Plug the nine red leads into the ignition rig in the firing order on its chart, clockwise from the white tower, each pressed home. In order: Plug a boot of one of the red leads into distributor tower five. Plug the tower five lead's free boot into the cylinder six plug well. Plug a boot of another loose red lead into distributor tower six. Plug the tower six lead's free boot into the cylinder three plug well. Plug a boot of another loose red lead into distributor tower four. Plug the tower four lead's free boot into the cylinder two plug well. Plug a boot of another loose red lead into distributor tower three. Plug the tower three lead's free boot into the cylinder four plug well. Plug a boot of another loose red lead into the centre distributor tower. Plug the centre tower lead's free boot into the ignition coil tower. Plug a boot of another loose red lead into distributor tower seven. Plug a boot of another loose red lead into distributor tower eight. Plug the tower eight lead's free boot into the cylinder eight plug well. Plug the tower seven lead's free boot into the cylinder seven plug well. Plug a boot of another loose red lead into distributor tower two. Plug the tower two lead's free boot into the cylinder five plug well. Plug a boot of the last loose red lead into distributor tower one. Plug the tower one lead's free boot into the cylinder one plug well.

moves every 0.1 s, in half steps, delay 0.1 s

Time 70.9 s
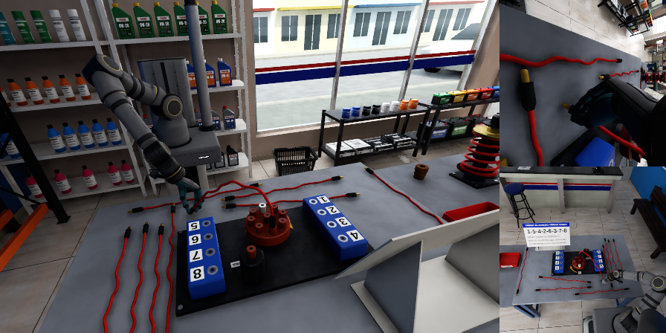C529 R446628408504588452574530560010t513526604i516548605m503548605e385523448

R498422496487510489500
R499414492480516482500
R502416486476520477500
R504428478475520475500
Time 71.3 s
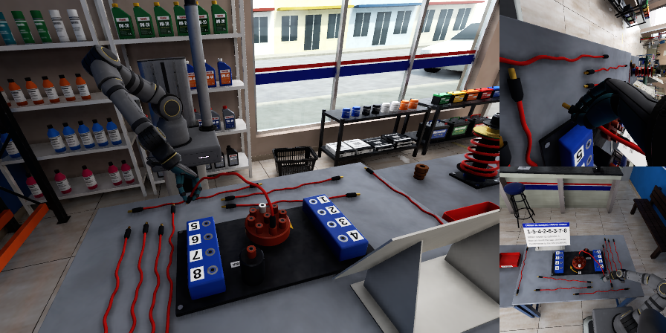C529 R446614406507583444581528551010t513526604i516549605m503548605e381517457

R509444469473520475500
R515458457473520475500
R520470446473520475500
R525480434473522475500
